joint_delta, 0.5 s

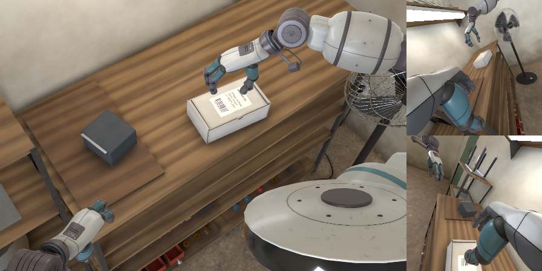R joints 60 84 -51 116 105 -47 -28, 568 -363 1092, 6 12 -99, 63 76 13, 65, tips 21 15 153, 30 100 155, 6 101 154. L joints 98 74 -108 130 83 -22 -13, 491 153 1002, 12 -23 -97, -41 88 -26, 76, tips 21 -10 153, 30 -106 155, 6 -106 155. Torso joints 538. Base. Camera 26 310 2158, 37 -40 -84, -68 -74 5

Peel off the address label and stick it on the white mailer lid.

done
